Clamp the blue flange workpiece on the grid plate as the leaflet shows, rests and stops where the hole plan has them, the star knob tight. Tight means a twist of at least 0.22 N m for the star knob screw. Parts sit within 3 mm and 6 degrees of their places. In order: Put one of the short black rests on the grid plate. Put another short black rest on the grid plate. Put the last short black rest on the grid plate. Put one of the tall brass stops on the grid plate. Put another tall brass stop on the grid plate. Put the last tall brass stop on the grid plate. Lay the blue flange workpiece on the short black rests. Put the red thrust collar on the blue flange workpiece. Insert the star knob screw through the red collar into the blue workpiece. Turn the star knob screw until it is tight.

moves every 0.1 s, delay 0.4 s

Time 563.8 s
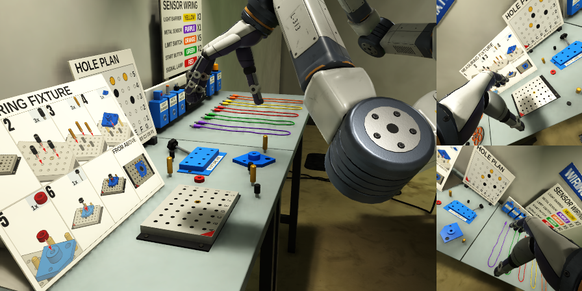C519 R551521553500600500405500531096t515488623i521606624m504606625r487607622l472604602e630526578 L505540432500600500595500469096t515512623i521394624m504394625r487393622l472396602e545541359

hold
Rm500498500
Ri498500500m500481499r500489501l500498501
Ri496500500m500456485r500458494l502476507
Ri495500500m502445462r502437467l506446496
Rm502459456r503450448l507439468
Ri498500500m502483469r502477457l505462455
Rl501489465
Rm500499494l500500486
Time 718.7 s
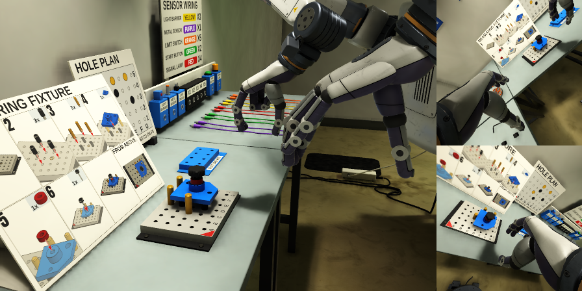C519 R522559447500600500413500549056t515511624i524582625m507582626r490540566l479539560e532486512 L536542356500600500590500456096t515512623i521394624m504394625r487393622l472396602e629509307

hold
hold
hold
hold
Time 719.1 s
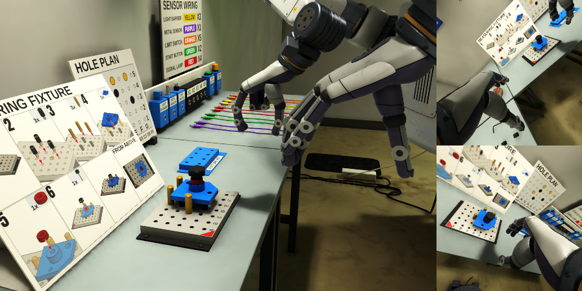C519 R522559447500600500413500549056t515511624i524582625m507582626r490540566l479539560e532486512 L536542356500600500590500456096t515512623i521394624m504394625r487393622l472396602e629509307

hold
hold
hold
hold
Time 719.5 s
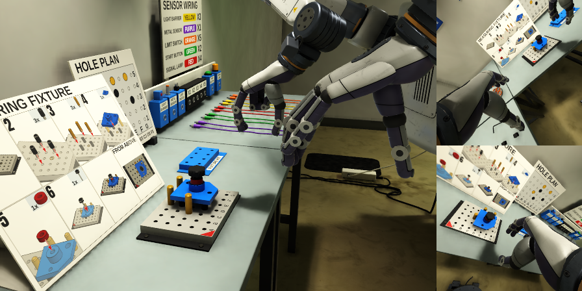C519 R522559447500600500413500549056t515511624i524582625m507582626r490540566l479539560e532486512 L536542356500600500590500456096t515512623i521394624m504394625r487393622l472396602e629509307

done
